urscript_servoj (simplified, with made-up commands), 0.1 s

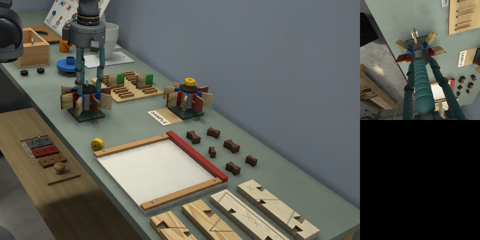R joints 28 -9 4 136 -12 46 -150, 416 -151 98, 0 0 -100, 87 49 0, 55. Torso joints 710. Base. Camera -134 -1292 685, 56 68 -47, 81 -58 12
servoj([0.4930, -0.1635, 0.0730, 2.3804, -0.2166, 0.8007, -2.6199])
rq_move(146)
set_torso([0.710])
set_base([0.000, 0.000, 0.0000])

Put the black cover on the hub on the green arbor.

servoj([0.4923, -0.1642, 0.0724, 2.3805, -0.2159, 0.8001, -2.6191])
rq_move(124)
set_base([0.000, 0.000, -0.0002])
